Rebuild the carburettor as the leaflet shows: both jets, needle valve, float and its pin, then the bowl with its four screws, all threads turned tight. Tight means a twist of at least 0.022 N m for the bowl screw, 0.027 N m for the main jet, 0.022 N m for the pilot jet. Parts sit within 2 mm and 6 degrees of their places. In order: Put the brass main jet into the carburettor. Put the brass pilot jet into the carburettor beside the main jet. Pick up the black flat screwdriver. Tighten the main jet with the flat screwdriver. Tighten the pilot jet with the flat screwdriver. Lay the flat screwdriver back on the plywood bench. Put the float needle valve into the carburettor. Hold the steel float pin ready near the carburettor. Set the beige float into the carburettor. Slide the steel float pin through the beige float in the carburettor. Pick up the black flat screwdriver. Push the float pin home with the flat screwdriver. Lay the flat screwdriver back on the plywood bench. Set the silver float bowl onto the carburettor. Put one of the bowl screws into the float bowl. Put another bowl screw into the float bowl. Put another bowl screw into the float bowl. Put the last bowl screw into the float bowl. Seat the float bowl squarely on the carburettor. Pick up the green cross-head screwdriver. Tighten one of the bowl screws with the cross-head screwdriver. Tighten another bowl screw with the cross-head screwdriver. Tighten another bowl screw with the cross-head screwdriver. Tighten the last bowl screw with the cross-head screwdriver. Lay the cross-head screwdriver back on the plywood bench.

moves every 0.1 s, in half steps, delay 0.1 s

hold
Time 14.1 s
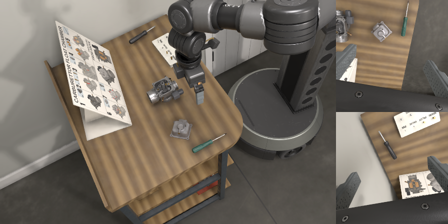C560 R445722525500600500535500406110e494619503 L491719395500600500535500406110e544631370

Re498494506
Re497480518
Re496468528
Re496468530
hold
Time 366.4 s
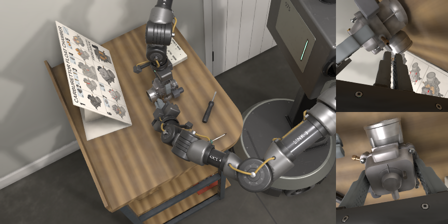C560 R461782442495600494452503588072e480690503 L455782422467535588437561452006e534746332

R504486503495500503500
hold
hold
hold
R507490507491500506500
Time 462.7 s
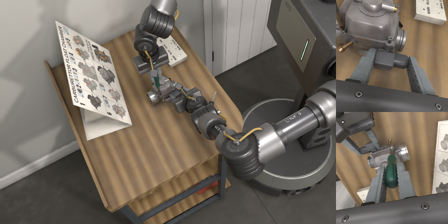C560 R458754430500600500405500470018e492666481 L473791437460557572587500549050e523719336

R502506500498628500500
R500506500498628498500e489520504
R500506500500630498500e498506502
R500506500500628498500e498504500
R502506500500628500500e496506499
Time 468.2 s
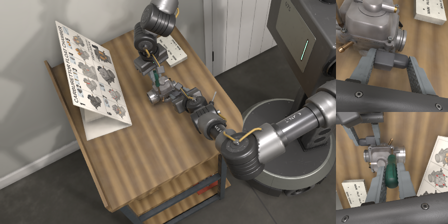C560 R458753430500600500423500436018e494662480 L473791437460558572587500549050e523719336

R500508500
hold
hold
hold
R502504500500546500500
R502504500500594498500
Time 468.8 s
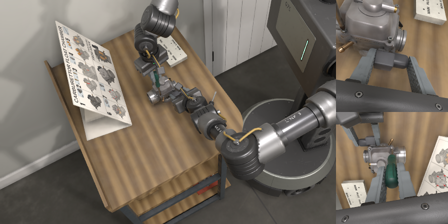C560 R458754430500600500422500437018e493663480 L473791437460558572587500549050e523719336

R500506500500624498500
R500506500500630498500
R502504500500630500500
R502504500500628500500e486524512
R502504500498630500500e490516508
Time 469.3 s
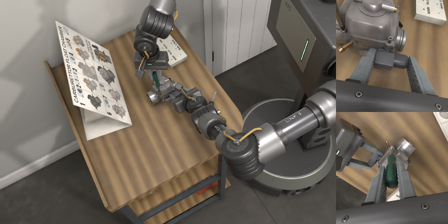C560 R458754430500600500403500522018e490669482 L474791437460557572587500549050e523719336

R502504500498630498500e495506503
R502504500500630498500e500502500
R502504500500628498500e498504500
R502504498500628498500e498504500
R502504498500628498500e498504498
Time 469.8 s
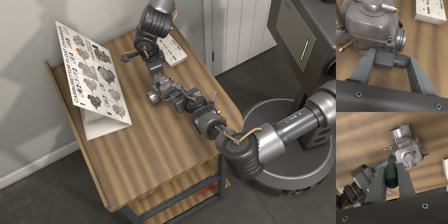C560 R458754430500600500484500599018e489670483 L474791437460557572587500549050e523719336

R502504498500628498500e498504498
R502504498500626498500e500502500
R502504500500626498500e500500500
R502504500500628498500e498506500
R502504500500628498500e498504500
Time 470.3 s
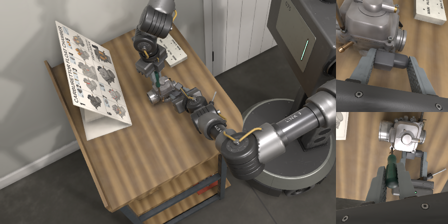C560 R458754430500600500572500569018e489670482 L474791437460558571587500549050e523719336

R500504500500628498500e500502498
R500504500500628498500e500502500
R502504498500628500500e500502500
R502504500500628500500e500500500
R502504500500622500500
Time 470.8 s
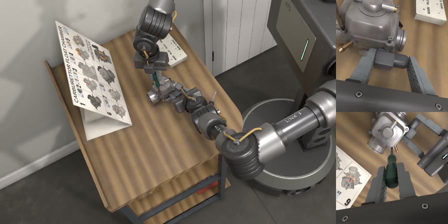C560 R458754430500600500592500461018e489670482 L474791437460558571587500549050e523719336

R500504500500582498500e496510501
R500504500500536498500
hold
hold
R502498500
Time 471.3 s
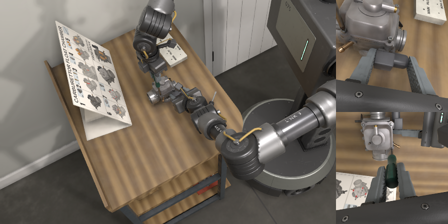C560 R458754430500600500564500423018e489671482 L474791437460558571587500549050e523719337

R502492500
R502490500
R500492500500492500500
R500496500500452500500
R500498500500408500500
